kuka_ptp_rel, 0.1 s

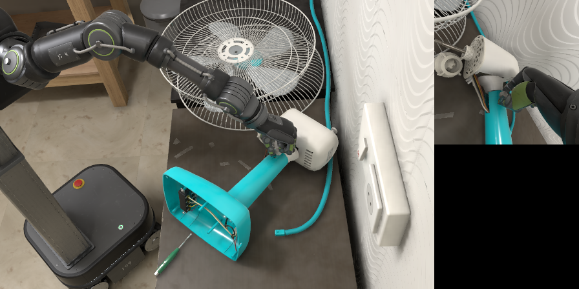R joints 126 40 -47 58 34 -29 -44, 396 -663 105, -21 -12 -97, 79 -60 -10, 7, tips 16 33 113, 19 63 112, 7 50 70, -12 46 63, -26 44 58. Torso joints 708. Camera -128 -1172 1102, 34 51 -79, 72 -69 -13

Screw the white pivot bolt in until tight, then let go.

PTP_REL {A1 -3.69, A2 -3.00, A3 -3.72, A4 0.42, A5 3.96, A6 -1.56, A7 11.25}
GRIP(0.0)
SET_thumb({thumb_x 0.0, thumb_y 4.1, thumb_z -1.7})
SET_index({index_x 0.3, index_y -4.7, index_z -1.1})
SET_middle({middle_x 0.0, middle_y 0.2, middle_z -2.3})
SET_ring({ring_x 0.0, ring_y 0.0, ring_z -1.0})
SET_little({little_x 0.0, little_y 0.0, little_z -1.0})
SET_torso({t1 -1.0})
